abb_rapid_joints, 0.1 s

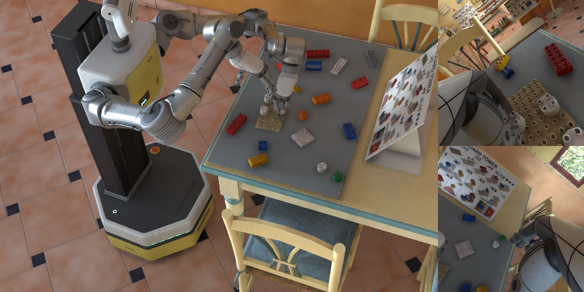R joints 109 45 -60 93 -99 99 -109, 562 -2 325, 0 0 -100, 100 0 0, 104, tips 9 -10 133, 25 112 135, 7 113 135, -11 113 131. L joints 51 54 -32 113 96 -80 -24, 589 170 56, 0 0 -100, -8 100 0, 14, tips 15 -30 134, 16 -73 135, 7 -49 68, -11 -47 60. Torso joints 561. Base. Camera 1070 -1174 1608, -31 55 -78, 91 41 -7
T_ROB_R: MoveAbsJ [109.4,44.9,-60.2,93.5,-99.4,99.1,-109.3], vmax, fine, tool0;
T_ROB_R: g_MoveTo 103.7;
T_ROB_R: Set_thumb [8.8,-9.9,133.1];
T_ROB_R: Set_index [24.9,112.2,134.9];
T_ROB_R: Set_middle [6.5,112.7,135.3];
T_ROB_R: Set_ring [-11.4,113.1,131.3];
T_ROB_L: MoveAbsJ [51.0,54.0,-32.1,113.1,95.6,-80.2,-24.4], vmax, fine, tool0;
T_ROB_L: g_MoveTo 14.0;
T_ROB_L: Set_thumb [15.3,-30.4,133.6];
T_ROB_L: Set_index [16.3,-72.5,134.8];
T_ROB_L: Set_middle [6.8,-48.7,67.6];
T_ROB_L: Set_ring [-11.1,-46.6,59.9];
Set_torso [560.9];
Set_base [0.0,0.0,0.0];

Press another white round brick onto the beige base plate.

T_ROB_L: MoveAbsJ [51.0,53.9,-32.2,113.0,95.5,-80.2,-24.4], vmax, fine, tool0;
T_ROB_L: g_MoveTo 0.1;
T_ROB_L: Set_thumb [17.1,-48.5,128.4];
T_ROB_L: Set_index [18.7,-55.3,129.7];
T_ROB_L: Set_middle [6.9,-48.3,67.9];
T_ROB_L: Set_ring [-11.1,-46.1,60.1];
Set_base [0.2,-0.1,0.0];
